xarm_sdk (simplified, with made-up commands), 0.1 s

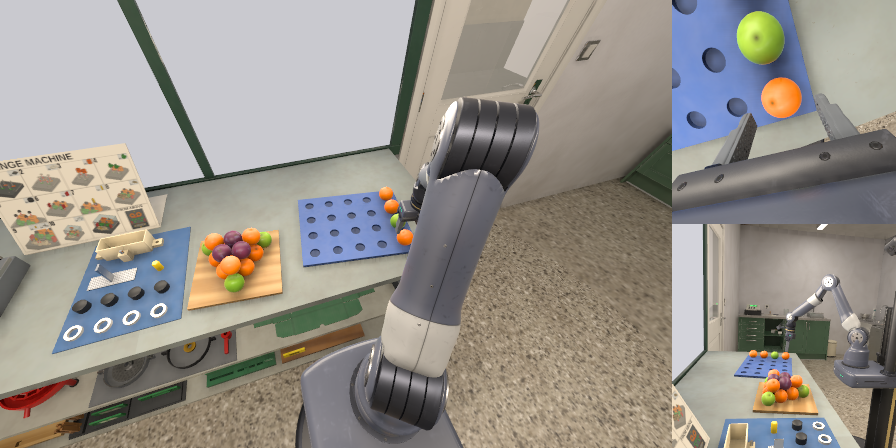R 448 -255 88, 10 -1 -99, -16 -99 -1, 70. Base. Camera 16 130 704, 63 -19 -75, -29 -96 0
arm.set_servo_cartesian([447.5, -254.7, 88.0, -179.6, -5.7, -9.5])
arm.set_gripper_position(543)
base.move(0.0, 0.0, 0.0)

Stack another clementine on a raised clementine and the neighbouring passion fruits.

arm.set_servo_cartesian([447.7, -254.1, 88.2, -179.6, -5.7, -9.4])
base.move(-0.1, 0.1, 0.0)
